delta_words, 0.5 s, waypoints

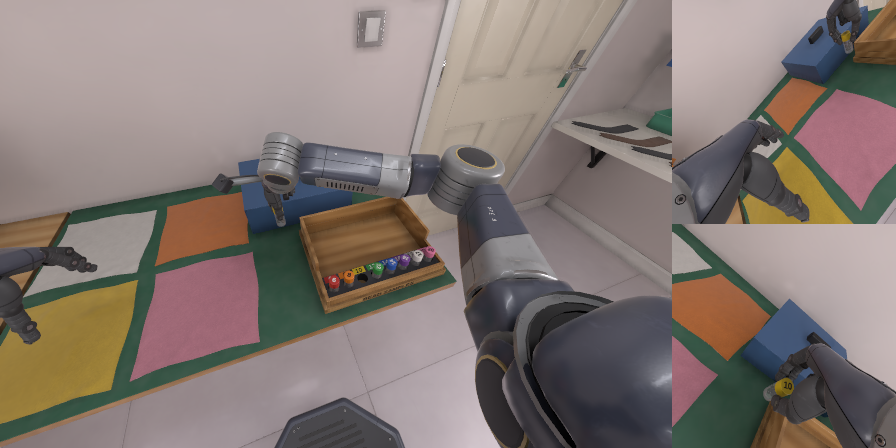R -145 420 446, 0 100 0, -38 0 93, 19, tips 15 29 124, 24 63 125, 6 63 125, -10 41 61, -21 40 55. L -441 365 183, 1 100 0, 2 0 -100, 96, tips 15 12 123, 21 -106 124, 4 -106 125, -13 -107 122, -28 -104 102. Base. Camera 558, 0 72 69, 100 0 0

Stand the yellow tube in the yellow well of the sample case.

R right 67 up 8 near 43 tipaway 0 close 15t499504499i499498499m500498499r500501499l500500499 L right 1 tipaway 0 B500500500
